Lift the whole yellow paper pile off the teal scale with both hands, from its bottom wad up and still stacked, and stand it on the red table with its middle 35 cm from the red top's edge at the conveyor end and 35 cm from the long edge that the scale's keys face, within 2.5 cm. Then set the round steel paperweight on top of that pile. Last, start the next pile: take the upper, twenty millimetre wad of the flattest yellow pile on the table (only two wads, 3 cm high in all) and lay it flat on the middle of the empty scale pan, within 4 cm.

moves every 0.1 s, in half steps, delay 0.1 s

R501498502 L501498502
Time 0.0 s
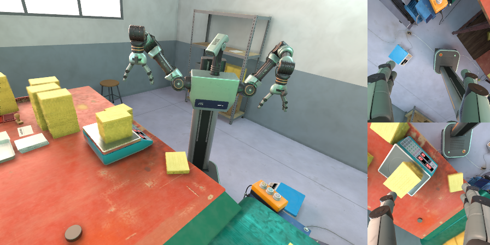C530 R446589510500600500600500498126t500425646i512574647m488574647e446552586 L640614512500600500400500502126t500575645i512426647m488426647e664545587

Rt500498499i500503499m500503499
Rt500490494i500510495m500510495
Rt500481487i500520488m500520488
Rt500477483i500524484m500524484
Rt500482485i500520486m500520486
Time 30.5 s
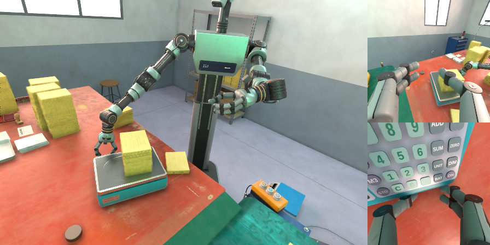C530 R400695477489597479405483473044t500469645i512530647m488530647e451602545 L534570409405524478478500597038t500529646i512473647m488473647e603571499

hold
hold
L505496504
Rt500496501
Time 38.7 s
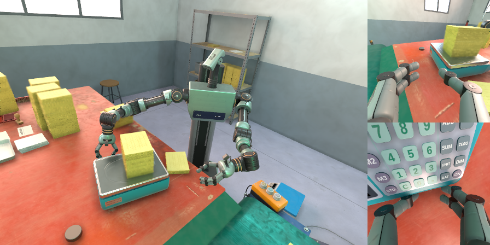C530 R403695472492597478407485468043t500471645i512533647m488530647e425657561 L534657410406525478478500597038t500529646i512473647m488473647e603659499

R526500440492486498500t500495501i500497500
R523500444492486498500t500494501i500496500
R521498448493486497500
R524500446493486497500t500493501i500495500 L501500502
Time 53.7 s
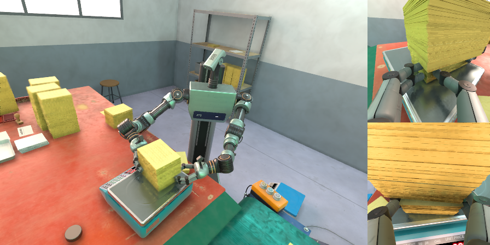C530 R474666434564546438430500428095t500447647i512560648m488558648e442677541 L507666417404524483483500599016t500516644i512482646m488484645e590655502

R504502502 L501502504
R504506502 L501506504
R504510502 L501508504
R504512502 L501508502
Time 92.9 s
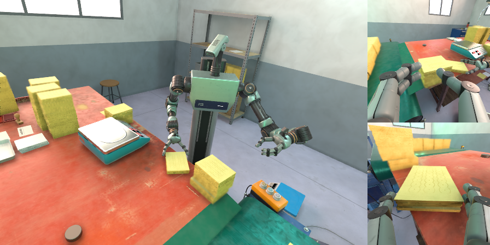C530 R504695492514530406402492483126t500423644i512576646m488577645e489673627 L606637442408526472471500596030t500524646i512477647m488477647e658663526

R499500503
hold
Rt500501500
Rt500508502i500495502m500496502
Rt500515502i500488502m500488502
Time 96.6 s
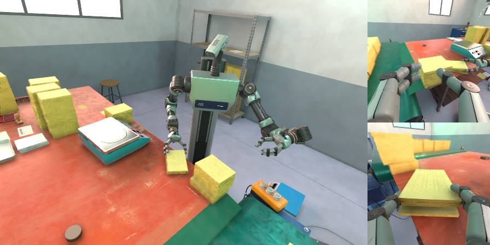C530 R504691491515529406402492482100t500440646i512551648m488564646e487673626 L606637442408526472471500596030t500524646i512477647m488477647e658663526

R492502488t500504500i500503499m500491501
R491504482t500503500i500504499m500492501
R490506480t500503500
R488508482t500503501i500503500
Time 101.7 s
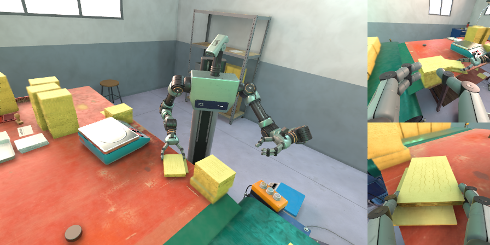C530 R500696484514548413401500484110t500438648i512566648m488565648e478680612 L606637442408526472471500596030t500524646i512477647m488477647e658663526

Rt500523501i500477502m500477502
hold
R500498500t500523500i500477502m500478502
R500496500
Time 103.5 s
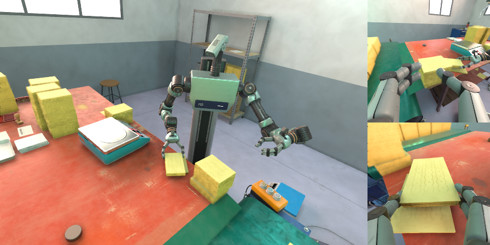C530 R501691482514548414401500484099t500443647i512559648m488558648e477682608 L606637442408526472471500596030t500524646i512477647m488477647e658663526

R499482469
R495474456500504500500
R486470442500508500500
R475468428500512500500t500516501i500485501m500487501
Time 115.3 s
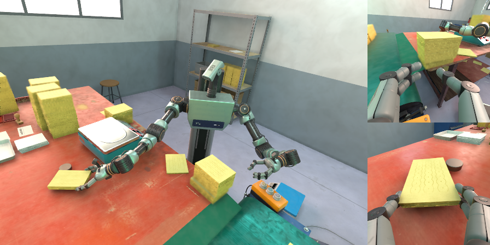C530 R392692426413549498498500600100t500441646i512559648m488558648e471666502 L606675442408526472471500596030t500524646i512477647m488477647e658702526

hold
hold
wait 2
R502496506
hold
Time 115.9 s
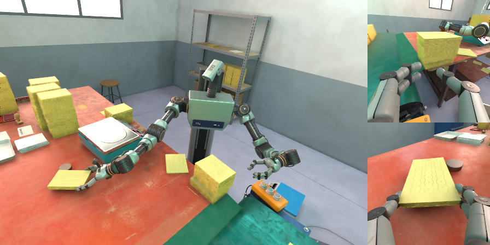C530 R392692426412548498497500600100t500441646i512559648m488558648e471666502 L606675442408526472471500596030t500524646i512477647m488477647e658702526

hold
hold
R503496505
R503490505 L499492503
R501482504e500488500 L499484503e496484498
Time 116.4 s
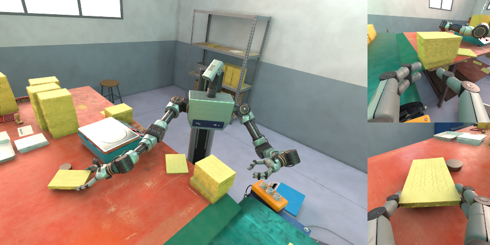C530 R392692426412548498497500600100t500441646i512559648m488558648e471667503 L606675442408526472471500596030t500524646i512477647m488477647e658702526

R501472504e500470500 L501472502e496472498
R501462504e500460500 L501462502e496462498
R503454505e502458499 L501456502e497460495
R502446503e500456500 L501448502e497454492
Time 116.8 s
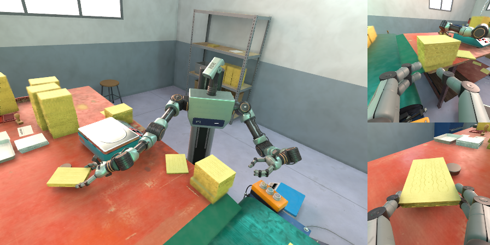C530 R392687426412548498497500600100t500442646i512559648m488558648e471663503 L606670442408526472471500596030t500524646i512477647m488477647e658697526

R501452504e500456500 L499452503e497458495
R501456504e500456500 L499456503e498460497
R501460504e502458499 L499462503e497462499
R502462503e502460499 L501464502e497462499
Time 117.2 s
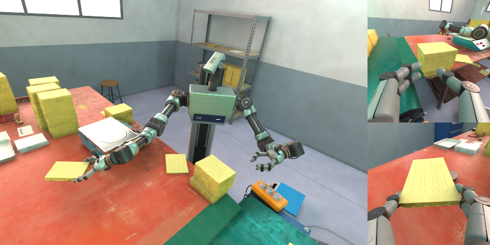C530 R392677426412548498497500600100t500442646i512559648m488558648e471654503 L606660442408526472471500596030t500524646i512477647m488477647e658688525

R503460505e502460499 L501460502e496462498
R502458503e500458500 L501458502e498460497
R501458504e500458500 L501460504e496460498
R501460504e500458500 L501462504e497460499
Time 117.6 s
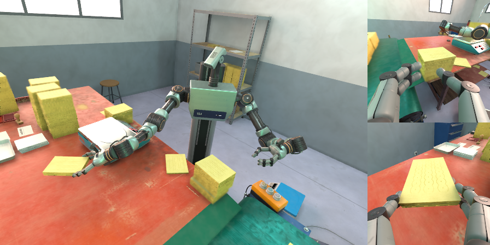C530 R393669426412548498497500600100t500441646i512559648m488558648e471646503 L606652441408526472471500596030t500524646i512477647m488477647e658680525

R502460506e500458500 L501462502e496460498
R501458504500500500500e502456499 L501458502e495458496
R501458504e502456499 L499458503e496460498
R502458506e502458499 L499460503e496460498
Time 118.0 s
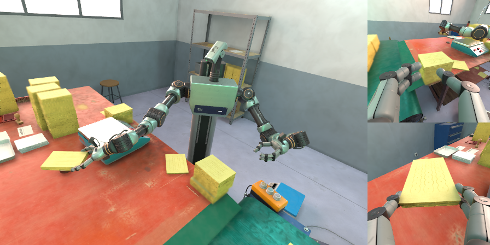C530 R392660426413548497497500600100t500441646i512559648m488558648e471638503 L606644441408526472471500596030t500524646i512477647m488477647e658671525

R502452506e502454499 L501454502e497456495
R501454504e502452499 L501456502e497456495
R501460504e502454499 L502460503e496460498
R502460503e502454499 L499460503e496460498
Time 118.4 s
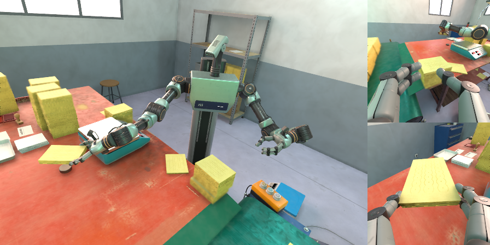C530 R392652426413548497497500600100t500442646i512559648m488558648e471629503 L606635441408526472471500596030t500524646i512477647m488477647e658662525

R503456505e502456499 L499456503e496458498
R503454505e502454499 L499456503e496456498
R502460506e502452499 L502462503e497458499
R501470504e502456499 L502472503e496464501
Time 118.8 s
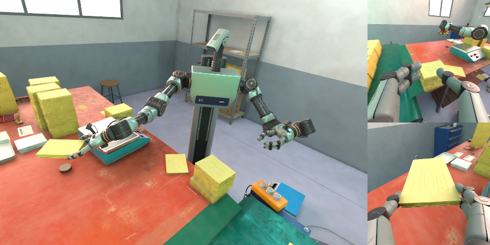C530 R393643426413548497497500600100t500442646i512559648m488558648e471620503 L606626441408526472471500596030t500524646i512477647m488477647e658654526

R501482504e502472499 L501482502e494480499
Re502486499 Le495492496
hold
hold
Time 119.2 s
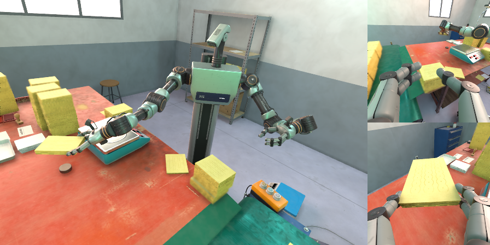C530 R392639426413548497497500600100t500442646i512559648m488558648e471615503 L606622441408526472471500596030t500524646i512477647m488477647e658649526

hold
R507496507500498500500 L501496504
R517500511500494500500
R526506514498490501500
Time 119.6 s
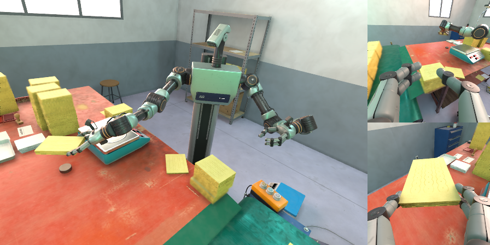C530 R393639426413549497496500600100t500441646i512559648m488558648e471617503 L606622441408526472471500596030t500524646i512477647m488477647e658649526

R533512517498486501500
R545516521500482500500
R557520525500476500500
R563522528499474503500
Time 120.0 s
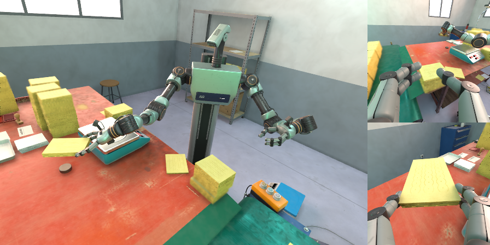C530 R400642429413549488486500599100t500441646i512559648m488558648e470635511 L606622441408526472471500596030t500524646i512477647m488477647e658649526

R569526529499470503500
R571526528498470501500
R573528529498470501500
R576530529498468501500
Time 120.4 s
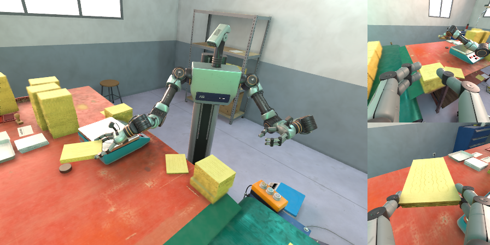C530 R415648434418548469465500594100t500441646i512559648m488558648e471652525 L606622442408526472471500596030t500524646i512477647m488477647e658649526

R576528529500468500500
R573528529500470500500
R573530529498468501500
R572530530498468501500
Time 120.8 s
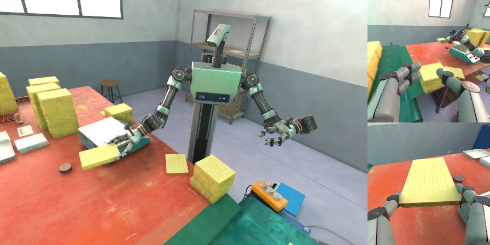C530 R431655439427547451444500583100t500441646i512559648m488558648e473664539 L606622442408526472471500596030t500524646i512477647m488477647e658649526

R572528530498468501500
R572528530500470500500
R574530533500468500500
R569528536498468501500
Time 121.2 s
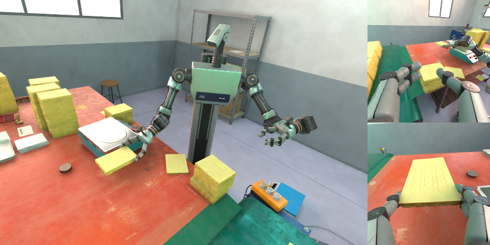C530 R447662445440547435426500568100t500442646i512559648m488558648e477671554 L606622442408526472471500596030t500524646i512477647m488477647e658649526

R565528541498470501500
R563528550500468500500
R559526557500468500500
R556526564500468500500
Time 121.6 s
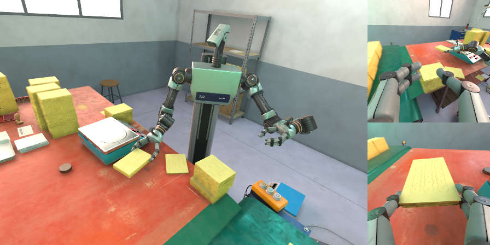C530 R462668453457546422413500549100t500442646i512559648m488558648e480675571 L606622442408526472471500596030t500524646i512477647m488477647e658649526

R554524568500468500500
R552522569499468498500
R554524572499468498500t500517502i500486502m500491501
R553524570500470500500
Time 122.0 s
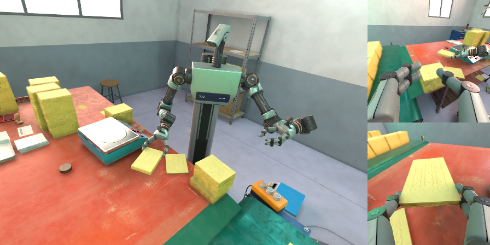C530 R475674467476546414404500527100t500442646i512559648m488558648e474672592 L606622442408526472471500596030t500524646i512477647m488477647e658649526

R551524572500470500500
R549524568500470500500t500517501i500484501m500488501
R546526568500472500500t500518501i500482501m500486501
R539526560499476498500t500522500i500478500m500483500
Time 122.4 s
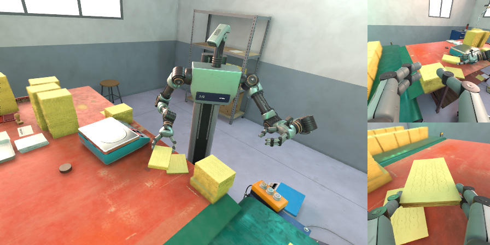C530 R487680482496546411400499504100t500443647i512560648m488559647e469663610 L607622442408526472471500596030t500524646i512477647m488477647e658649526

R536526555499478498500i500479501
R530526550500482500500t500521500i500481501m500485501
R524522544500486500500t500518500i500483501m500487501
R517518534500490500500t500515500i500486501m500489501
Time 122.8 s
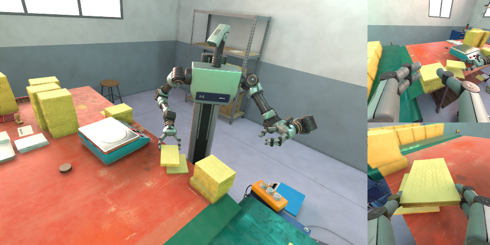C530 R495686494510546412401500489098t500443647i512559647m488558647e467654622 L606622442408526472471500596030t500524646i512477647m488477647e658649526

R513516527500492500500t500513501i500488501m500491501
R509512518t500511501i500489501m500492501
R506506513500496500500t500510501i500490501m500493501
R503502508t500509501m500494501
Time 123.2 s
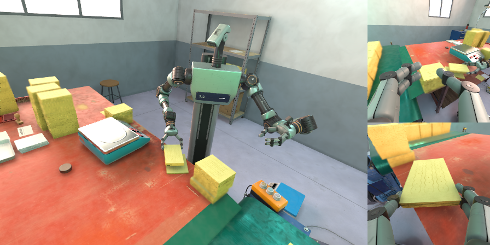C530 R498689500515546413401500483099t500442646i512559647m488558647e469651627 L606622442408526472471500596030t500524646i512477647m488477647e658649526

Rt500508501i500490501
Rt500509501m500494501
Rt500511501i500489501
Rt500512501i500488501m500492501
Rt500513501i500487501m500491501
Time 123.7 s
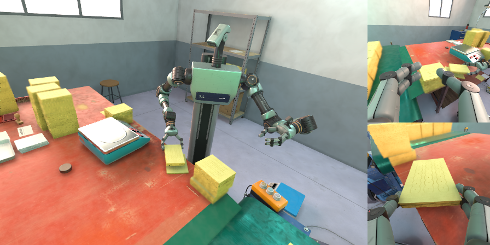C530 R499690500516546413402500482101t500441646i512560647m488559647e469650627 L606622442408526472471500596030t500524646i512477647m488477647e658649526

R500498500t500514501i500486501m500490501
R499498498
hold
hold
hold
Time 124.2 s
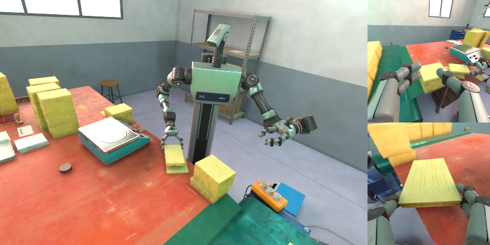C530 R498690500516546413402500482101t500441646i512560647m488559647e469651627 L606622442408526472471500596030t500524646i512477647m488477647e658649526

R500502500497500499500
R500506500
R500510500t500512501i500488502m500492501
R500512500500502500500
R499516498
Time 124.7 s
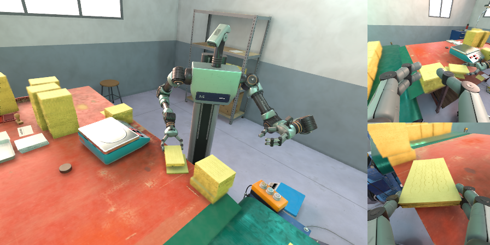C530 R499691500516545412402500482101t500441646i512560647m488559647e470651627 L606622442408526472471500596030t500524646i512477647m488477647e658649526

R500518500
R500516500t500513501i500486501m500491501
R500512500
R500506500
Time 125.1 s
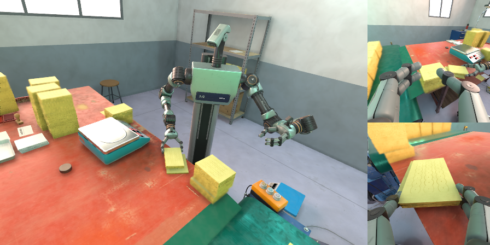C530 R499695499515546412402500483101t500441646i512560647m488559647e475653627 L606622442408526472471500596030t500524646i512477647m488477647e658649526

R499504503
R499502503
hold
hold
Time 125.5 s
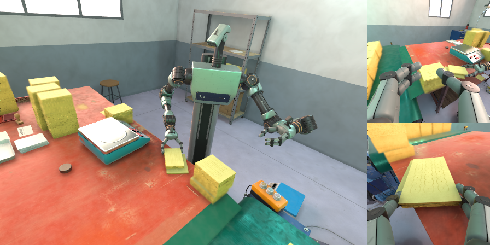C530 R499696499516545412402500482101t500441646i512560647m488559647e475654627 L607622442408526472471500596030t500524646i512477647m488477647e658649526

Rt500506501i500494501m500496501 Lt500508500i500491500m500492500
Rt500499500i500500501m500500501 Lt500512500i500487500m500488500
Rt500499500i500501500m500502500 Li500489500
Rt500498500i500502500m500503500
Rt500497500i500503500m500504500
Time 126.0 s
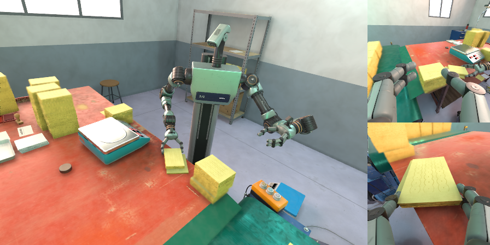C530 R499696499516545412402500482106t500439646i512562647m488561647e476654627 L607622442408526472471500596051t500535646i512466647m488466647e658649526

Rt500492500i500507500m500508500
Rt500483497i500515497m500518497
Ri500516496m500523493
Rt500490497i500511496m500520492
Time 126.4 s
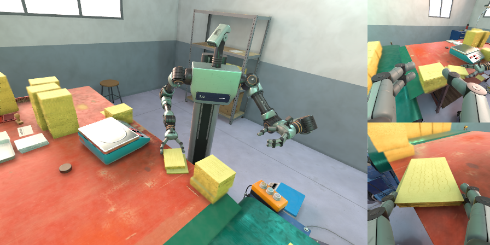C530 R499696499515546412402499482126t500426645i512573645m488574646e476654627 L607622442408526472471500596054t500536646i512465647m488465647e658649526

Rt500493497m500510495
Rt500496498m500498500
Rt500498499m500494502
Rm500495502
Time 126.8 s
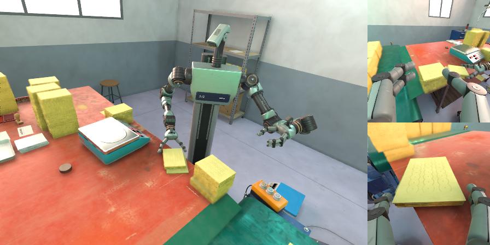C530 R499697499515546412402500482126t500417641i512581642m488585641e476654627 L606622442408526472471500596054t500536646i512465647m488465647e658649526

hold
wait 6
R500496500
R499492498
R499486496
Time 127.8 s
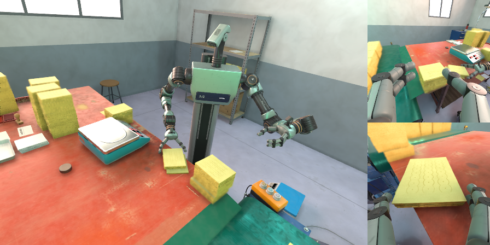C530 R499696499515546412402500483126t500417641i512581642m488582642e476654627 L606622442408526472471500596054t500536646i512465647m488465647e658649526

R502480492
R502474484
R502470477500498500500
R499468465501496502500
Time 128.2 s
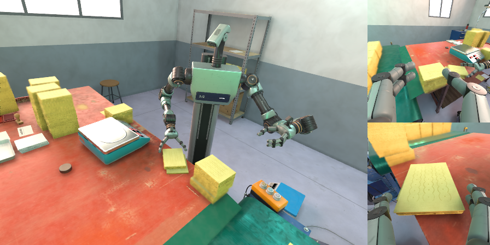C530 R499692496516546412402500482126t500417641i512581642m488582642e474655625 L607622442408526472471500596054t500536646i512465647m488465647e658649526

R494466451504492502500
R489470436507488503500
R484472417508482505500
R481478405508480505500 L497502502
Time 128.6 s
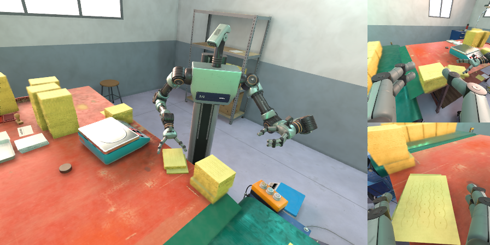C530 R498685484521549415403499475126t500417641i512581642m488582642e464659613 L607622442408526472471500596054t500536646i512465647m488465647e658649526

R479478399509480506500 L493506504500498500500
R480476396509478506500 L487516506500496500500
R482474395509476506500 L481526508500492500500
R485476396509478506500 L473538510500488500500
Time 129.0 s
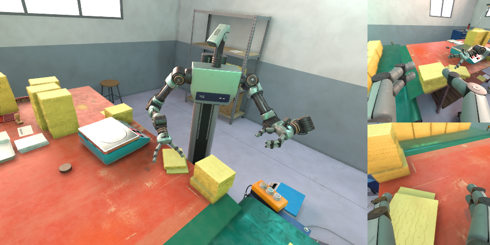C530 R494681462532556423409497460126t500418641i512581642m488582642e456664586 L604625442408526470468500595054t500536646i512465647m488465647e658650527

R491476398509478506500 L464548511498486501500
R502474401509476506500 L458556513498486501500
R517474405507476507500 L457560514500484500500
R535474411507478507500 L454564513501482502500
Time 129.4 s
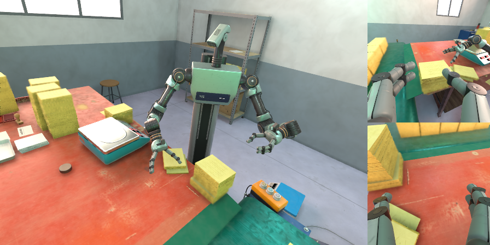C530 R493677440542562434417496444126t500418641i512581642m488582642e463666558 L596636444412525460459501591054t500536646i512465647m488465647e654659535

R552474411510478508500 L452566514499482503500
R560474416510478508500 L454564513498482501500
R565474417510476508500 L452566514500482500500
R562476424509478506500 L457560514500484500500
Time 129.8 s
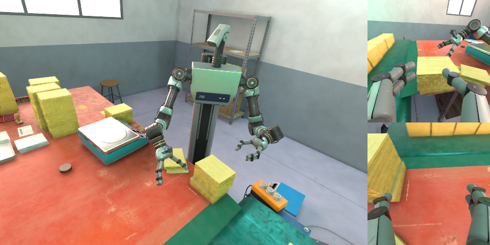C530 R504672421549569447428497430126t500418641i512581642m488582642e479660530 L586651446418524448447500584054t500536646i512465647m488465647e642669546

R560476427509480506500 L458554513500486500500
R555480433507482507500 L463548512500486500500
R544484447506484506500 L472538509500490500500
R537486457505488504500 L478530507500492500500
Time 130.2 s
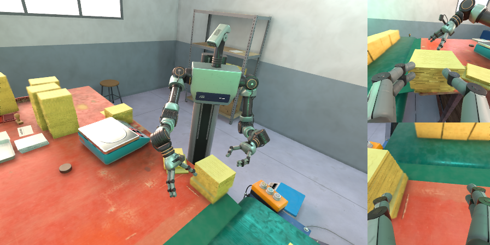C530 R517668406553574459440499420126t500418641i512581642m488582642e491643510 L578662448424524440438500578054t500536646i512465647m488465647e627675557

R527488468504492502500 L483522506500494500500
R519492478502494503500 L487516506500496500500
R511496491501496502500 L493508504
hold
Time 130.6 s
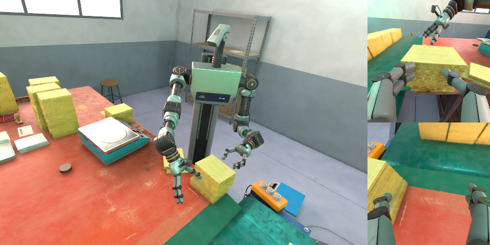C530 R522667399554576465446500416126t500418641i512581642m488582642e495624500 L575667448426524437435500576054t500536646i512465647m488465647e620677561

hold
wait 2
L499498503
hold
R500496507
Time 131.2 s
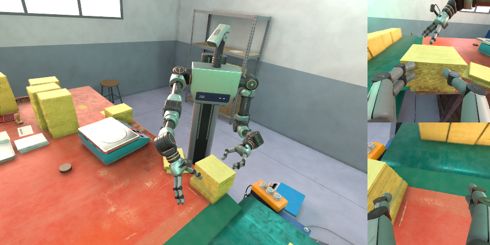C530 R522667399554576465446500416126t500418641i512581642m488582642e495622499 L575667448426524437435500576054t500536646i512465647m488465647e619677561

hold
hold
hold
R501498504 L501500502
R501508504e501504497 L501508502e499508498
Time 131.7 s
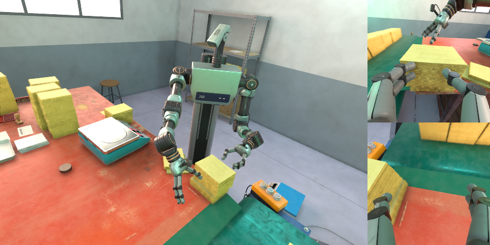C530 R522666399554576465446500416126t500418641i512581642m488582642e495623499 L575667448426524437435500576054t500536646i512465647m488465647e619677562

R501522504e501518497 L501522502e499524498
R501536504e501532497 L500538500e497538499
R499546503e501536497 L500548500e497542499
R499550503e501536497 L499550503e498544501
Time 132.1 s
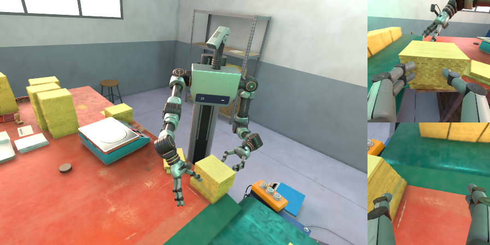C530 R522671399554576465446500416126t500418641i512581642m488582642e495627499 L575672448427524437435500576054t500536646i512465647m488465647e619681562

R499546503e501536497 L499546503e498542501
R501540504e502536499 L499540503e499542498
R501536504e502536499 L501536502e499540498
R501536504e502536499 L501538502e499540498
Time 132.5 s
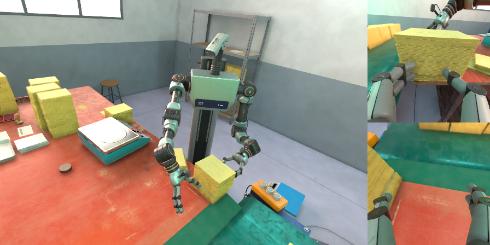C530 R522682399554576465446500416126t500418641i512581642m488582642e495636499 L575683448426524437435500576054t500536646i512465647m488465647e619690562

R501538504e502536499 L501540502e499542498
R501538504e502536499 L499538503e499540498
R501534504e502536499 L499534503e498540497
R501528504e502536499 L501528502e499540496
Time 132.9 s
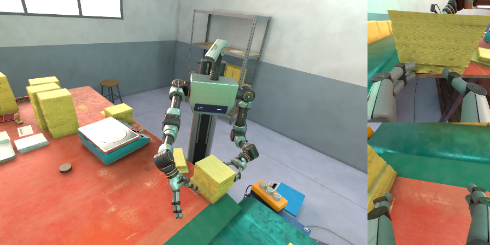C530 R522691399554576465446500416126t500418641i512581642m488582642e495645499 L575692448426524437435500576054t500536646i512465647m488465647e619699562

R501518504e501530497 L500518500e498534494
hold
hold
hold
